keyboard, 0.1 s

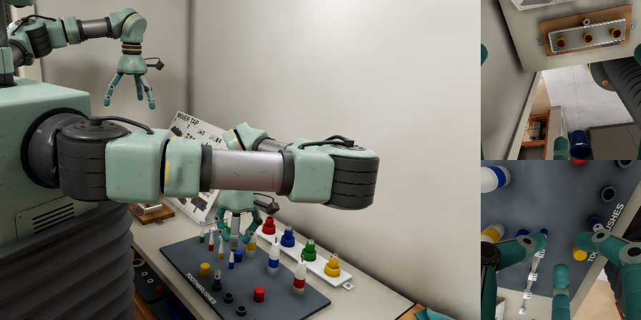R 21 475 764, 0 100 0, -91 0 -42, 34, tips 0 -25 147, 21 13 146, -21 12 147. L -332 256 1212, 0 100 0, 85 0 -52, 142, tips 0 82 147, 71 -41 147, -71 -41 147. Base. Camera 593, 2 34 94, 100 -7 0

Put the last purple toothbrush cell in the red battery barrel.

R> a7 f8 s7
